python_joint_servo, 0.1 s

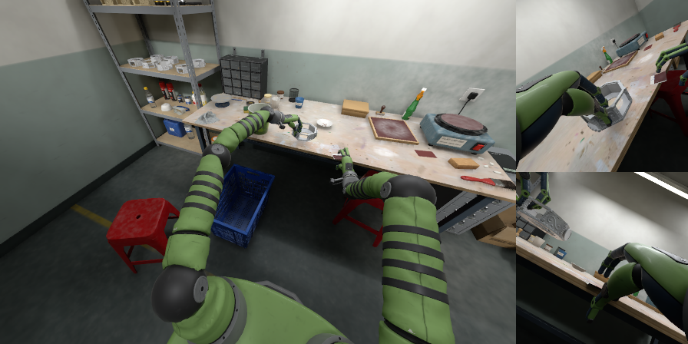R joints -13 67 -20 81 -10 -60 4, 919 -110 6, 83 20 -53, 52 11 85, 77, tips 15 -8 143, 23 84 144, 6 83 144. L joints 18 70 54 40 -29 36 -48, 946 167 107, 34 -28 -90, -69 58 -44, 3, tips 18 -32 146, 24 -50 145, 6 -51 143. Torso joints 288. Camera 50 32 664, 65 27 -71, 39 -92 0
right.servo_j([-0.222, 1.171, -0.341, 1.408, -0.169, -1.051, 0.073])
right.gripper.move(0.077)
right.move_thumb(0.015, -0.008, 0.143)
right.move_index(0.023, 0.084, 0.144)
right.move_middle(0.006, 0.083, 0.144)
left.servo_j([0.319, 1.227, 0.947, 0.695, -0.500, 0.628, -0.832])
left.gripper.move(0.003)
left.move_thumb(0.018, -0.032, 0.146)
left.move_index(0.024, -0.050, 0.145)
left.move_middle(0.006, -0.051, 0.143)
torso.move(0.288)

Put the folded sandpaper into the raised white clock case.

right.servo_j([-0.169, 1.277, -0.325, 1.306, -0.195, -1.274, 0.083])
right.gripper.move(0.073)
right.move_thumb(0.015, -0.004, 0.145)
right.move_index(0.023, 0.079, 0.144)
right.move_middle(0.006, 0.080, 0.143)
left.servo_j([0.321, 1.226, 0.949, 0.698, -0.499, 0.626, -0.833])
left.gripper.move(0.000)
left.move_thumb(0.019, -0.042, 0.145)
left.move_index(0.022, -0.041, 0.141)
left.move_middle(0.005, -0.045, 0.140)
